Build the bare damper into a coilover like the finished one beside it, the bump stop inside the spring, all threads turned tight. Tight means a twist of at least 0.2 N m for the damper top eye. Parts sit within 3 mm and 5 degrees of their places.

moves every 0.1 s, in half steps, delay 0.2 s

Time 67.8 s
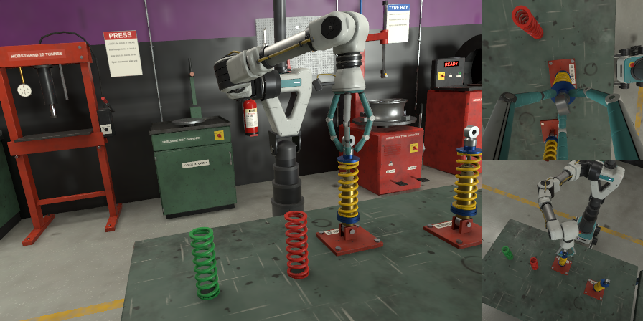C515 R568549453500600500538500593026t500481699i516510700m482510699e496495503

Rm504498500
Rt500506498i492495497m506497498
Rt500517494i479488491m517490493
Rt500522492i473484488m523487490
hold
R503496504500508500500t500519493
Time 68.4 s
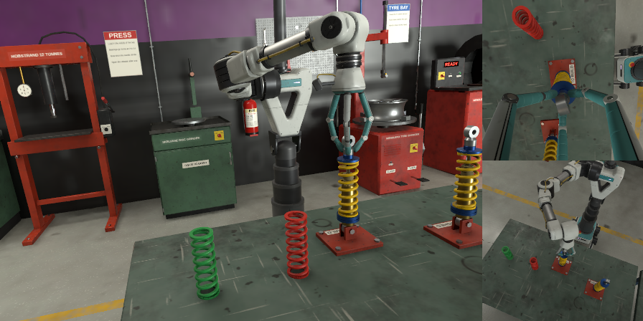C515 R568549453500600500538500593021t500483699i515509700m486508699e496495503

R503496504500516500500m523487490
R503496504500524500500i475486489
R503496504498526500500
R503496504498526500500i474487489m522486490
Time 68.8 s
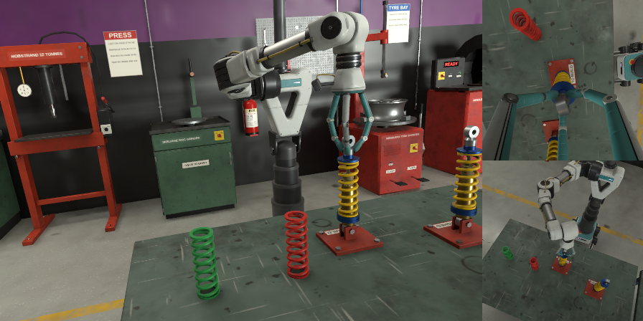C515 R567550453500600500543500590019t500485699i514507699m486509699e496495503

R503496504500526500500i473488489m521485490
R501496504500526500500t500521493i469488487m523482489
R501496504500526500500t500524491i465487484m526479486
R501496504500526500500t500526490i461486482m528477484
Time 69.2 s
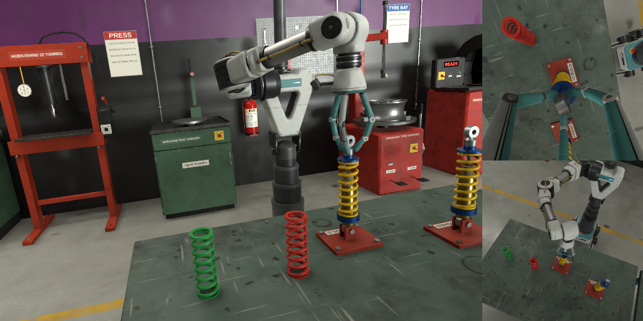C515 R568550453500600500555500583018t500485698i515505699m488510699e496495503

R503496504500526500500i461487482m528476484
R503496504500526500500i460489482m527475484
R503496505500526500500m526474484
R501496506500528500500i459492482m525472484
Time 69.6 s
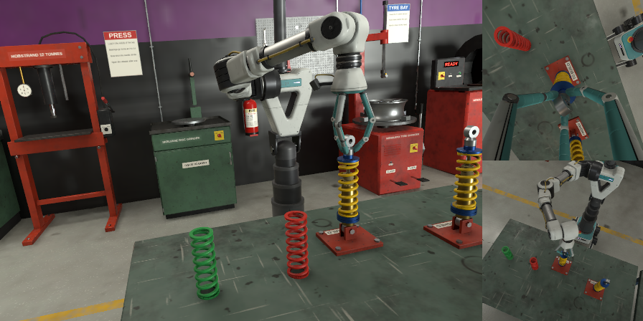C515 R568550453500600500569500573018t500486698i516503699m489511698e496495503

R503496505500528500500
R503496504498528500500i458494482m525471484
R503496504498526500500i458495482m524470484
R503496504500526500500
